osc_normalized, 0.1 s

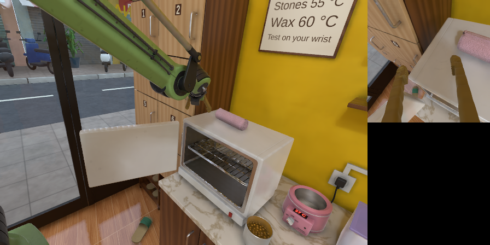R 782 170 1211, 60 47 -65, 61 -79 0, 85. Camera 199 -383 1486, 61 68 -40, 76 -65 7

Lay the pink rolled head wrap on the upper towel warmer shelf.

[0.069, -0.096, 0.011, 0.015, -0.023, 0.111, -0.76]
